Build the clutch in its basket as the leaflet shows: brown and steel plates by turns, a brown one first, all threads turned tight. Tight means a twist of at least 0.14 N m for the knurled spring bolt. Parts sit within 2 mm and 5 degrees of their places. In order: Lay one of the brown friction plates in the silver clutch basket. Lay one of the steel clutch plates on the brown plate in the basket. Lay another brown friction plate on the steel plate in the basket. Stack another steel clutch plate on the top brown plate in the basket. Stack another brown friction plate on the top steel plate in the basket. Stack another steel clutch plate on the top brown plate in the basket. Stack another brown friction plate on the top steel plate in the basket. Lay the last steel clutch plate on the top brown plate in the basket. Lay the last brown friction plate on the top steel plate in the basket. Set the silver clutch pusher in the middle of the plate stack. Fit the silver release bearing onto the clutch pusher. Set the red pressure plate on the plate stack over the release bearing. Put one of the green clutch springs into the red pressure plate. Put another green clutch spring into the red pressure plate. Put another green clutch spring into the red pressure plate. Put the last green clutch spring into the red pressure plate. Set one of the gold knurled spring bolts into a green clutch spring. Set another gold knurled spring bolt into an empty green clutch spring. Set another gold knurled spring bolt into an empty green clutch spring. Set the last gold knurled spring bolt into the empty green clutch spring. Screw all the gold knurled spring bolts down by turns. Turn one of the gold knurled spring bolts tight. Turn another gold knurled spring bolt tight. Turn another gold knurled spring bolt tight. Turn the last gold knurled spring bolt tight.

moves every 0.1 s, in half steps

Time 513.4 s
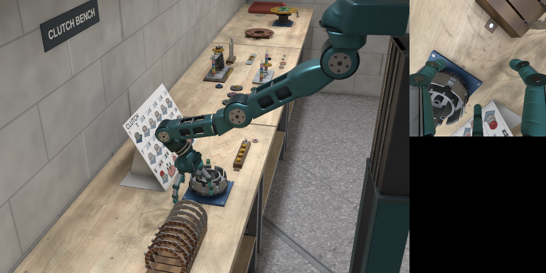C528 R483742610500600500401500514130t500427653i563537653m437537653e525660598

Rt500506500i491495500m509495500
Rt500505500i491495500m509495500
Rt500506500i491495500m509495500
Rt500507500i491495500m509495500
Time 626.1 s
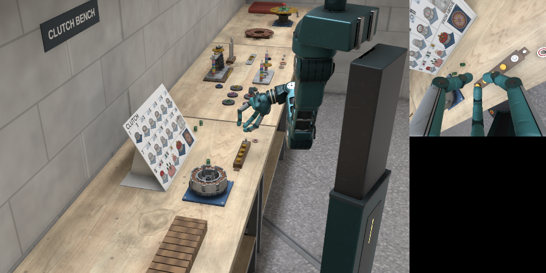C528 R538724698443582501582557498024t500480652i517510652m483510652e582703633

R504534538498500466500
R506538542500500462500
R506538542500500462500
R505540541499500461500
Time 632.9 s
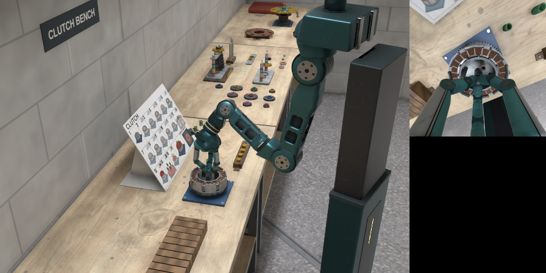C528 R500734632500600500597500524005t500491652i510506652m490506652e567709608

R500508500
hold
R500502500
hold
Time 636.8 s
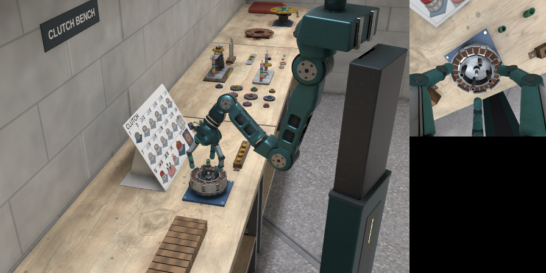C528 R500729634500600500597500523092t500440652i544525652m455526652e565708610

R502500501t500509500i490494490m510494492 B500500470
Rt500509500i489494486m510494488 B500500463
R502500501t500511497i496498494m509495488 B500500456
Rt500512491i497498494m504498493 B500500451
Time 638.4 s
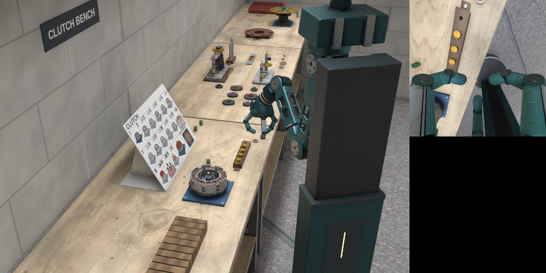C528 R557729687500600500587500450046t500469637i527516637m473515637e588708625

B500500410
B500500410
B500500412
B500500414
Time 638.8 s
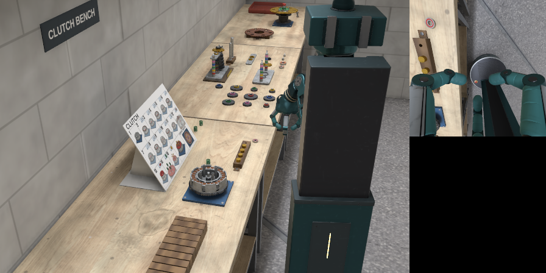C528 R584729693500600500571500430046t500469636i527516637m473515637e598708626

B500500417
B500500419
B500500423
B500500426
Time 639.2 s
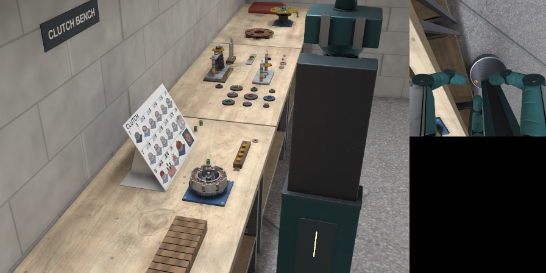C528 R605729693500600500556500417046t500469636i527516637m473515637e606708624

B500500431
B501500437
B501500442
B500500448
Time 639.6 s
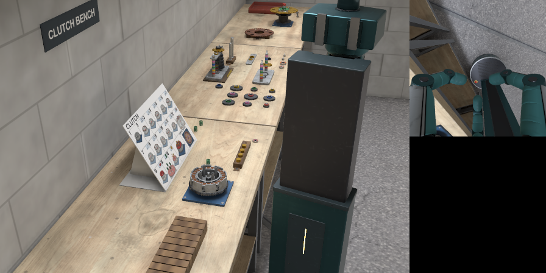C528 R625729690500600500539500408046t500469636i527516637m473515637e613708622

B499500454
R498498499 B500500460
B500500467
B500500474
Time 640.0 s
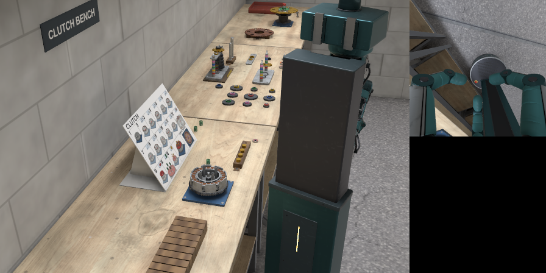C528 R638729685500600500527500404046t500469636i527516637m473515637e617708620

B500500481
R499500502 B500500488
R497500501 B501500495
B505500505
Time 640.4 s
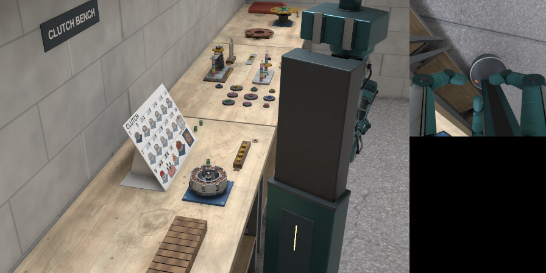C528 R643729683500600500522500402046t500469636i527516637m473515637e618708619

B514501517
B525501530
R503504507 B536502541
R503504509 B545502551
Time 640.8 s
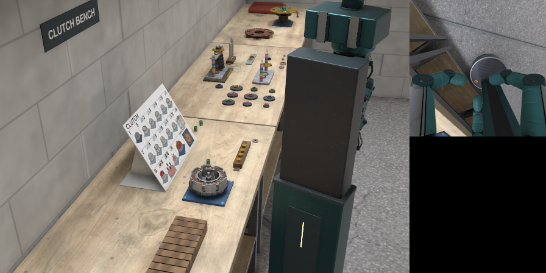C528 R641728690500600501527501404046t500469636i527516637m473515637e621708627

B554503562
B560504569
B565505576
B568505579
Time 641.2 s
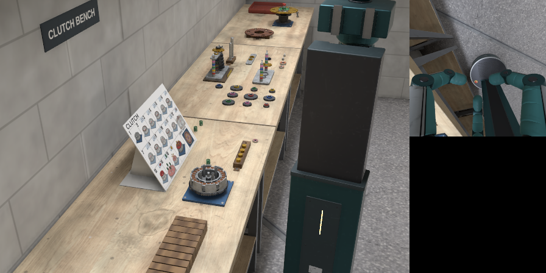C528 R633728719500600500547500412046t500469636i527516637m473515637e626708651

R496502502 B570505581
B570506581
B569506581
B566505575
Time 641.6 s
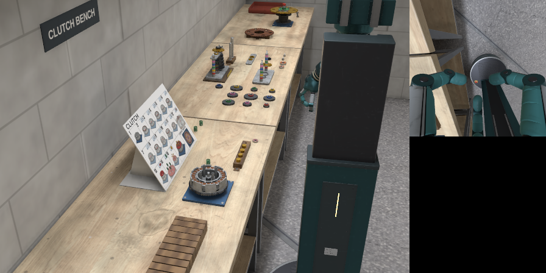C528 R616729749500600500567500425046t500469636i527516637m473515637e626708681

B561504568
R499498497 B555504562
B546503554
B537502543
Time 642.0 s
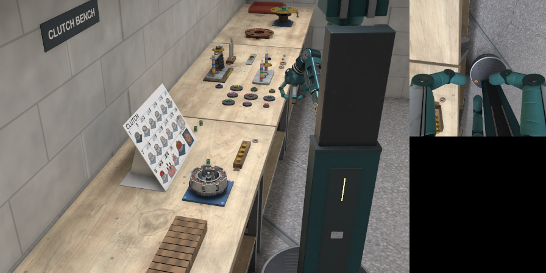C528 R599729769500600500579500439046t500469636i527516637m473515637e621708704

B528502531
B517501519
R502498497
hold
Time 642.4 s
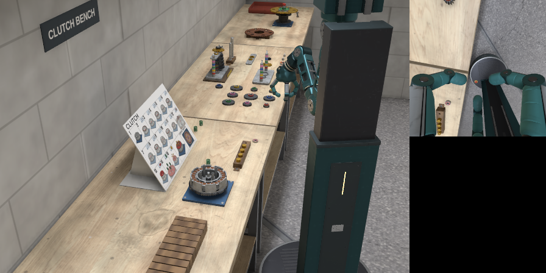C528 R593729776500600500583500444046t500469636i527516637m473515637e619708712

R503496495
hold
hold
hold
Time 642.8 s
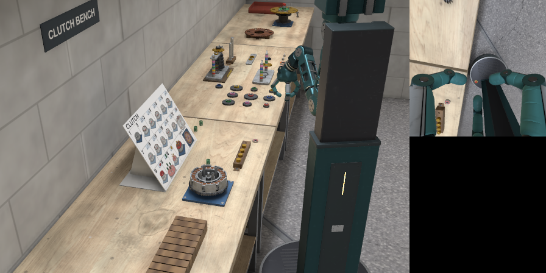C528 R593728775500600500583500444046t500469636i527516637m473515637e619708712

hold
hold
hold
hold
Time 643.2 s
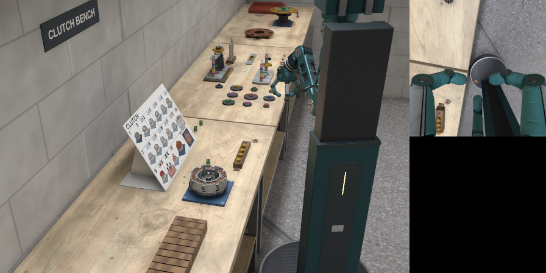C528 R593729775500600500583500444046t500469636i527516637m473515637e619708712

R497502498
R485510486500494500500
R470520469500488500500
R454532446500480500500
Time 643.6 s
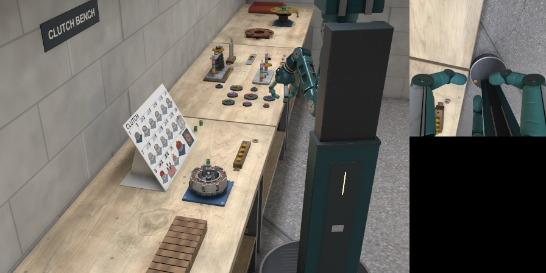C528 R590731772500600500585500447046t500469636i527516637m473515637e619709709

R440540431500476500500
R433544424500474500500
R433544424500472500500
R433546424499472502500
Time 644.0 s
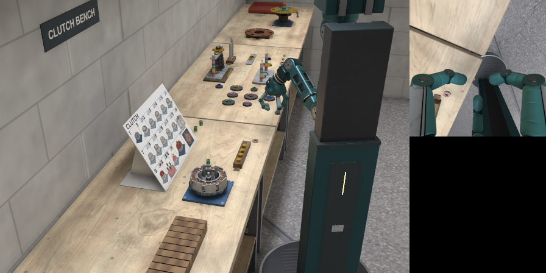C528 R577739757501600500593500463046t500469636i527516637m473515637e620710698

R433546424499472502500
R433546424499472502500
R432544425499472502500
R433542426499474502500
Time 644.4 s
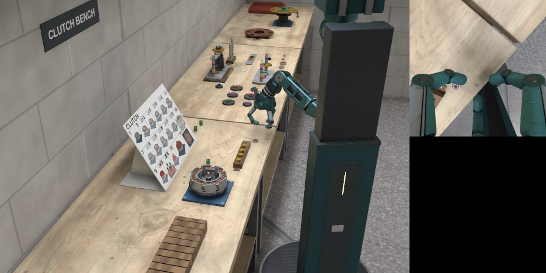C528 R563748742500600500598500483046t500469636i527516637m473515637e624710693

R437540431499476502500
R450532444499480502500
R465522461499486502500
R482510479499492502500
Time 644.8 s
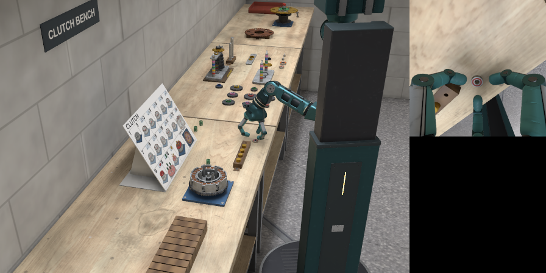C528 R553755730500600500600500497046t500469636i527516637m473515637e624710693

hold
hold
hold
hold
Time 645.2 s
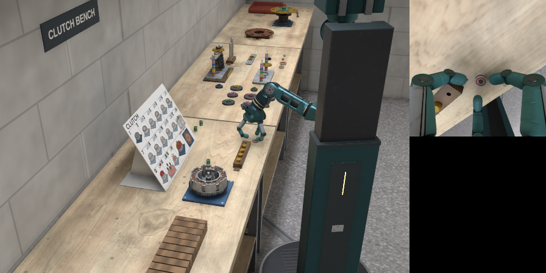C528 R552755729500600500600500498046t500469636i527516637m473515637e624710693

hold
hold
R500516500t500506500i495497500m504497500
R500532500
R500534500t500505500i495497500m505497500
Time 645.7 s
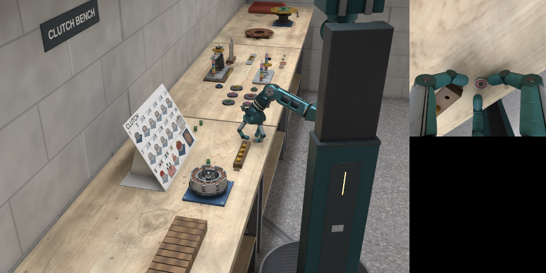C528 R552759729500600500600500498038t500474636i524514637m476514637e624710693

R500522500t500503500i495497500m505497500
R500510500t500503500i495497500m504497500
Ri496497500m504497500
Rt500503500i501500500m500500501
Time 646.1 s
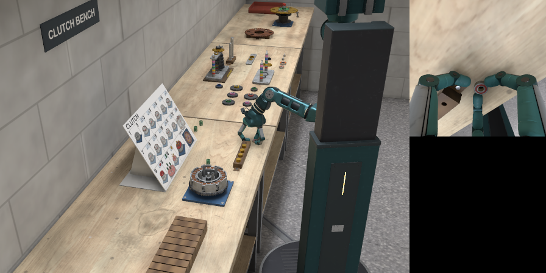C528 R552761729500600500600500498029t500477636i519511637m480511637e624710693

Rt500503500i501500500m499500500
Rt500504500
Rt500504500
Rt500504500
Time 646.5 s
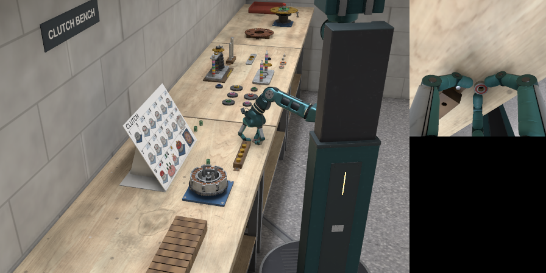C528 R552761729500600500600500498027t500481636i520511636m480512636e624710693

Rt500503500
Rt500503500
Rt500503500
Rt500503500
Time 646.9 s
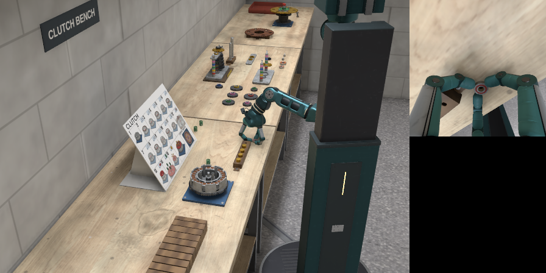C528 R552761729500600500600500498023t500486636i520511636m480512636e624710693

Rt500503500
Rt500503500
Rt500499499i498499499m502499499
R502500501t500500498i495497497m505497497
R502482501t500503497i492496496m508496496
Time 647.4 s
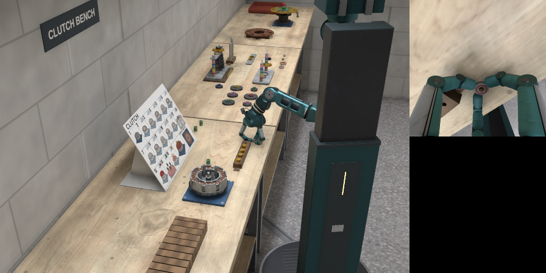C528 R552761729500600500600500498022t500487635i519511635m481511636e624710693

R500456500
R497430501
R498418499
R500428500
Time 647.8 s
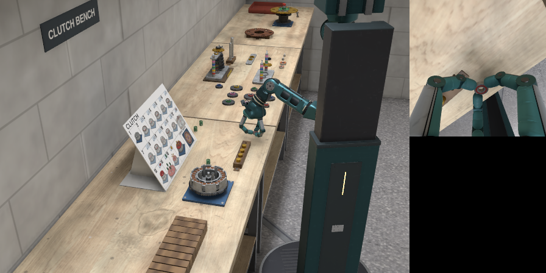C528 R552749729500600500600500498020t500488635i518511636m481511636e623710694

R500448500
R500474500t500502499
Rm507496496
hold
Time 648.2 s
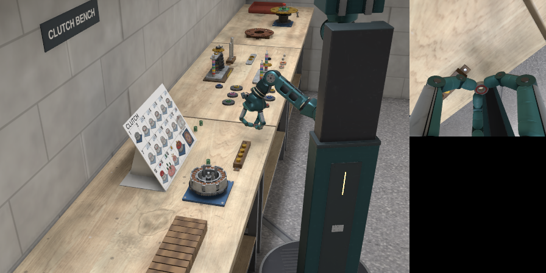C528 R552742729500600500600500498020t500488635i518511636m481511636e620710695

hold
B500500495
B500500482
R502500501 B500500463
B500500446
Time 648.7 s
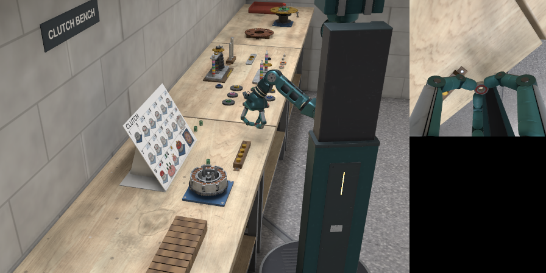C528 R554742731500600500600500495020t500488635i518511636m481511636e621710695

R503500502 B500500436
Ri493496496 B501500436
B501500443
B501500456
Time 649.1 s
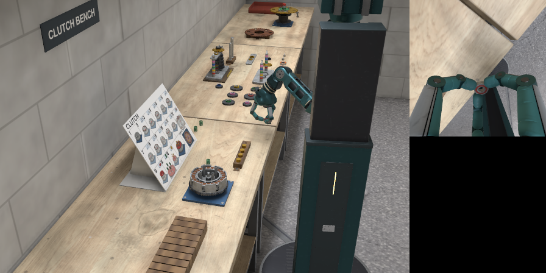C528 R566742744500600500597500476020t500488635i518511636m481511636e625710695

B500500473
R498500499
R497500498
hold
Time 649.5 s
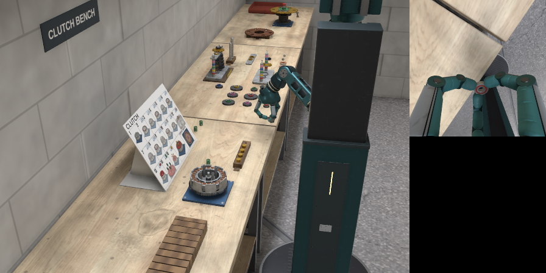C528 R570742746500600500596500472020t500488635i518511636m481511636e626710695

hold
hold
Rt500502500
hold
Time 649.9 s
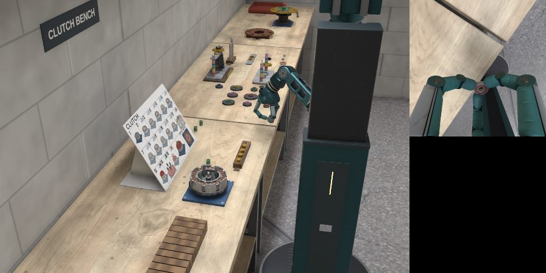C528 R569742746500600500596500472020t500488635i518511636m481511636e626710695

Rm508496495
Rt500502499
hold
R498500496500498500500
R484498480500492500500
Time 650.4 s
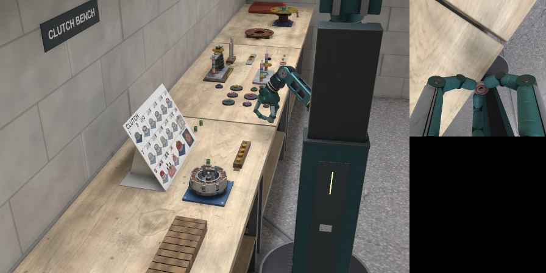C528 R569742746500600500596500473020t500488635i518511636m481511636e626710695

R467494462500484500500
R450492437498474499500
R439490418498466499500
R435490406498462499500
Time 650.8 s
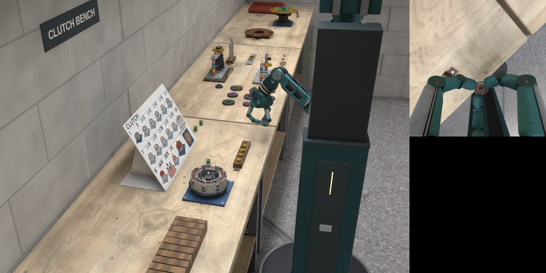C528 R559741732501600500600499492020t500488635i518511636m481511636e625710696

R437490402498460499500
R439492402497460501500
R441494400497460501500
R441494400497460501500
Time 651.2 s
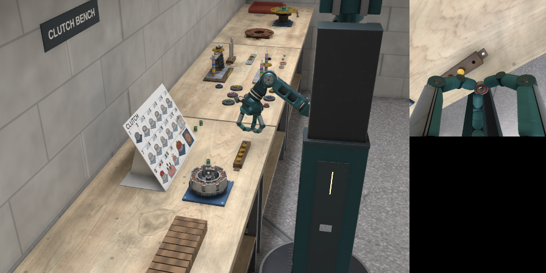C528 R546739712502600499598498520020t500488635i518511636m481511636e620710696

R439496399497460501500
R438496401497460501500
R438496401497460501500
R437496402497462501500
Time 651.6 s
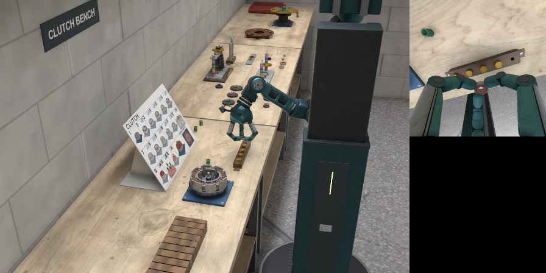C528 R534738691503600499588498547020t500488635i518511636m481511636e610708695

R437496402497462501500
R437494402497462501500
R437492402499462502500
R438490403498462503500
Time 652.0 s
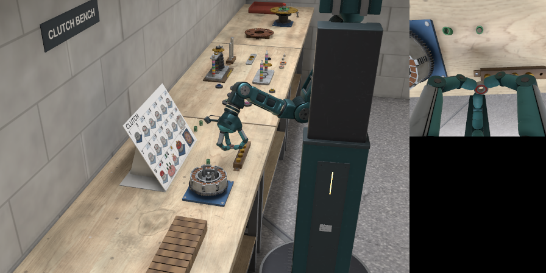C528 R523737673503600499575498566020t500488635i518511636m481511636e595704691

R439488402498462503500
R439486402499462502500
R442482401499462502500
R445478401499462502500
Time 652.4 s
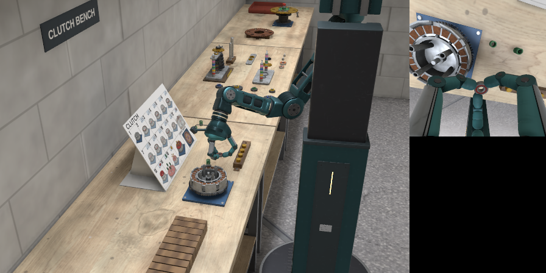C528 R510735653502600500554499584020t500488635i518511636m481511636e581695682

R448478400498462503500
R453480406500464504500
R464488420500470504500
R477506450499480502500
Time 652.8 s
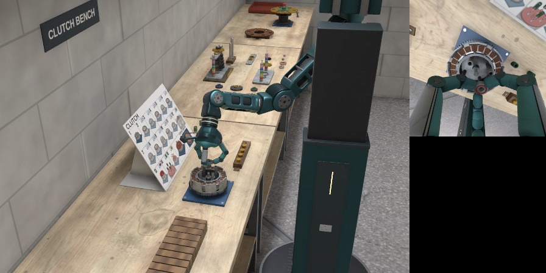C528 R500731632500600500530500596020t500488635i518511636m481511636e568682672

R491522477
R499520497
R500508500499500502500
hold
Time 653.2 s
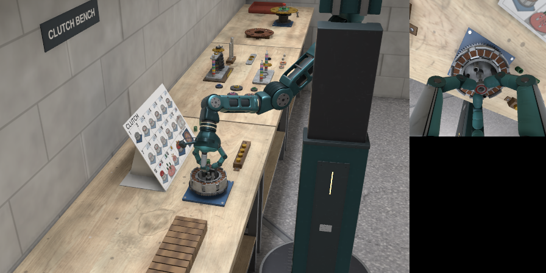C528 R499734631500600500528500596020t500488635i518511636m481511636e566679671

hold
hold
hold
hold
R500502500
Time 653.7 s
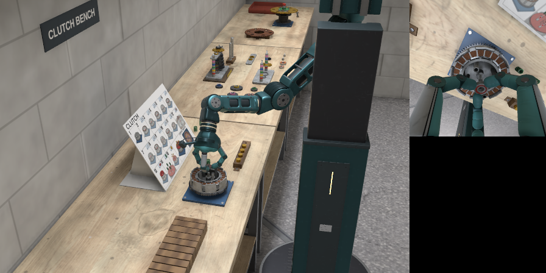C528 R499734631500600500528500596020t500488635i518511636m481511636e566679671

R500506500503500499500
R500510500
R498510499504500498500
R500512500
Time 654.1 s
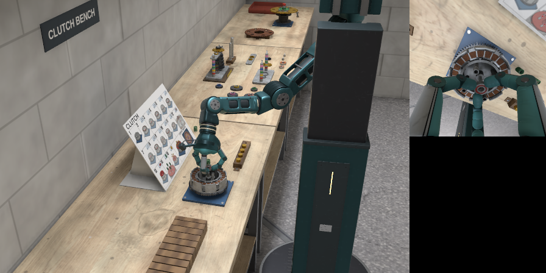C528 R499736631501600502528498596020t500488635i518511636m481511636e566679670

R500510500504500498500
R500512500
R498510499
R500512500
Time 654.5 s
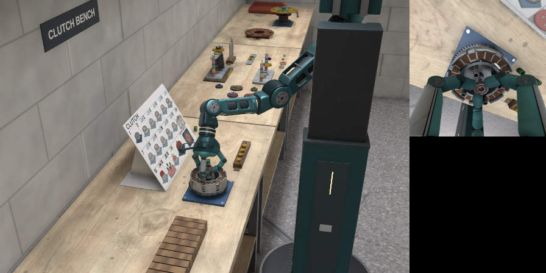C528 R499739631502600503528496596020t500488635i518511636m481511636e565677669

R500510500
R500512500
R500512500
R500512500t500501499
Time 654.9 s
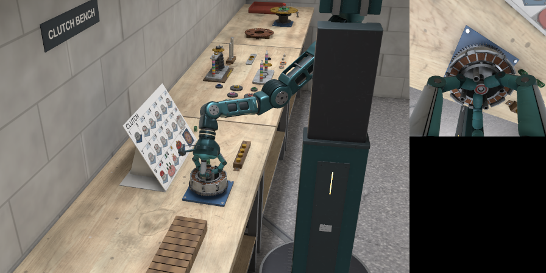C528 R499741631502600503528496596020t500488635i518511636m481511636e565677669

R500510500
R500508500
hold
hold
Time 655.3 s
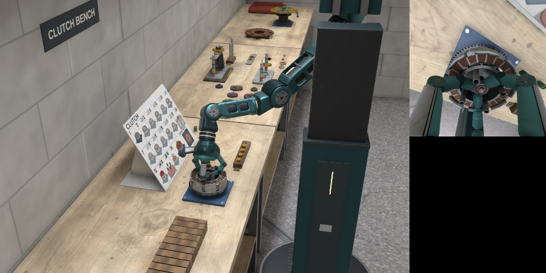C528 R499743631502600503528496596020t500488635i518511636m481511636e564677669

hold
Rt500501500i496498498m504498498
R500498500t500500501i499500500m501500500
R500496500t500499500i501500500m499500500
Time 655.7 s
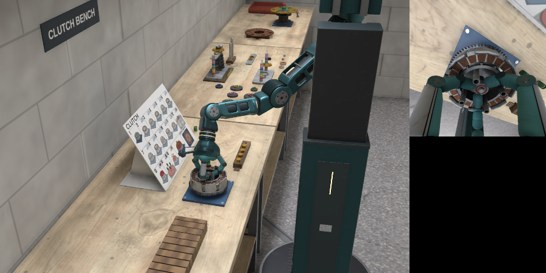C528 R499742631502600503528496596022t500488636i519511636m480511636e564677669

R500492500t500498500i502501500m499501500
R500472500t500497499m498501499
R501452506500502500500t500497500i502501500m498501500
R509448530500508500500t500487501i507504500m493504501
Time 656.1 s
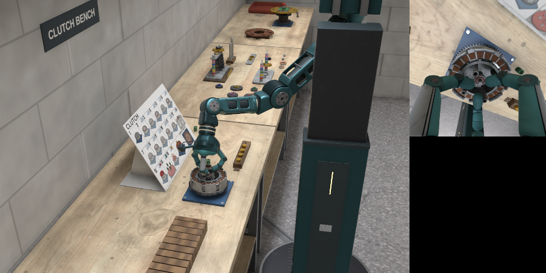C528 R499737631502600503528497596026t500485635i521512636m479512636e565677670

R520458561498516499500t500484501i509505504m491505505
R528474589498524499500i506504502m494504503
R531486608498528499500i502501499m498501499
R532494613498528499500t500498500m501499497
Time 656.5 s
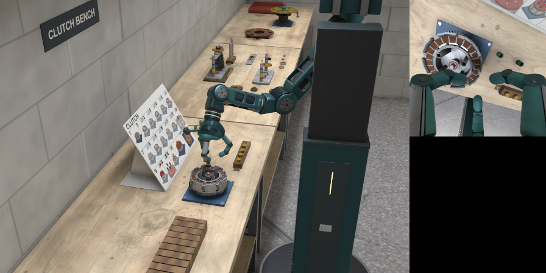C528 R504731647502600501542498591048t500469636i528516638m471517639e572688679

R532494613498528499500
R533492611500528500500
R537490612499530502500
R540488611499530502500
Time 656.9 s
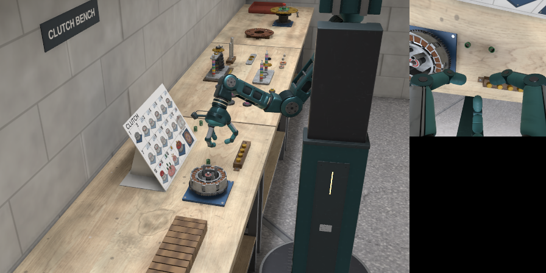C528 R511729670501600499560500580047t500469636i528516636m473516636e582696690

R541488610499528502500
R542488608501528503500
R543488606501528503500
R546486606503530502500
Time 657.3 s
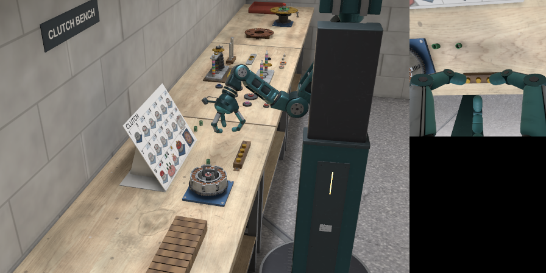C528 R520726695498600498576503565047t500469636i528516636m473516636e591701698

R549484605502530504500
R552486605502530504500
R553486603502530504500
R553486603502530504500
